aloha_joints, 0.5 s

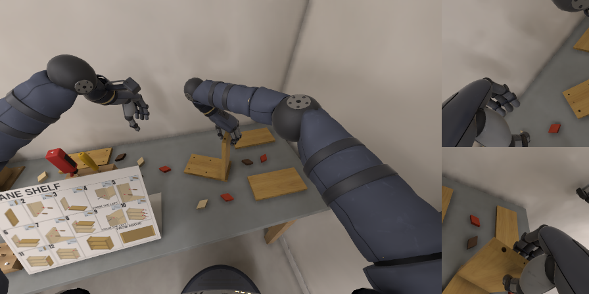R joints 93 -9 -105 45 88 -115 153, 587 -26 236, 0 0 -100, -22 -98 0, 30, tips 15 25 124, 21 70 125, 4 69 125, -12 69 122, -28 71 109. L joints 72 59 -53 112 64 -86 41, 550 266 343, 0 0 -100, -100 10 0, 42, tips 15 -18 124, 21 -75 125, 4 -75 125, -13 -75 122, -28 -77 109. Torso joints 779. Base. Head 0 47. Camera 130 0 671, 68 0 -73, 0 -100 0
[1.262, 1.022, -0.926, 1.957, 1.120, -1.496, 0.708, 0.44, 0.015, -0.018, 0.124, 0.021, -0.075, 0.125, 0.004, -0.075, 0.125, -0.013, -0.075, 0.122, -0.028, -0.077, 0.109, 1.629, -0.158, -1.836, 0.786, 1.528, -2.001, 2.669, 0.31, 0.015, 0.025, 0.124, 0.021, 0.070, 0.125, 0.004, 0.069, 0.125, -0.012, 0.069, 0.122, -0.028, 0.071, 0.109, 0.779, 0.000, 0.000, 0.000, 0.000, 0.821]

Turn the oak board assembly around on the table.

[1.262, 1.022, -0.926, 1.957, 1.120, -1.496, 0.708, 0.44, 0.015, -0.018, 0.124, 0.021, -0.075, 0.125, 0.004, -0.075, 0.125, -0.013, -0.075, 0.122, -0.028, -0.077, 0.109, 1.629, -0.158, -1.836, 0.785, 1.528, -2.001, 2.669, 0.15, 0.015, 0.031, 0.124, 0.021, 0.063, 0.125, 0.004, 0.058, 0.126, -0.012, 0.059, 0.122, -0.027, 0.061, 0.109, 0.779, 0.000, 0.000, 0.000, -0.001, 0.821]
